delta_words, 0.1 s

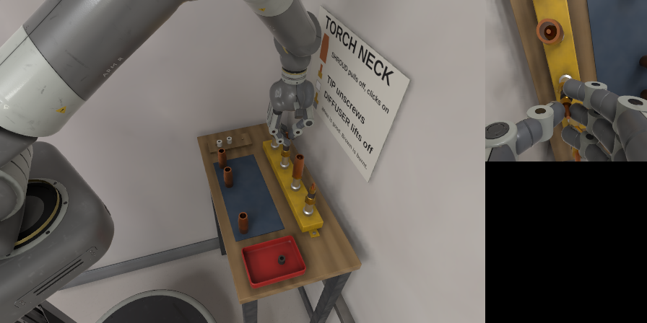R 108 582 656, 0 100 0, -100 0 -2, 3, tips 0 -13 175, 30 5 176, 0 13 179, -30 6 176. Base. Camera 1611, -2 73 69, 100 3 0

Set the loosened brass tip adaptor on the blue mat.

R left 3 up 6 near 1 cw 2 close 3t500506497i500500500m500491496r500501500 B500500500
